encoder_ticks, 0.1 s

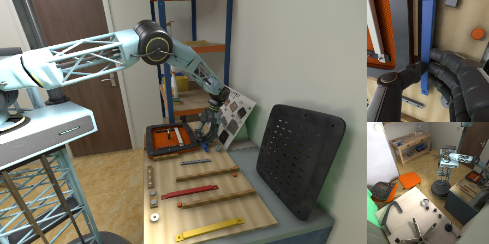R joints -61 75 23 60 -18 66 29, 281 749 46, -19 -24 -95, 59 74 -31, 0, tips 0 -13 176, 30 11 177, 0 11 178, -30 11 177. Torso joints 688. Base. Camera 798 -8 588, -60 68 -43, 77 64 -5
1359,2896,2307,2727,1845,2800,2376,0,0,-13,176,30,11,177,0,11,178,-30,11,177,688,0,0,2048

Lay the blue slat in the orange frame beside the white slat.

1360,2862,2310,2760,1851,2801,2385,0,0,-4,172,30,8,176,0,6,176,-30,6,176,688,0,0,2048
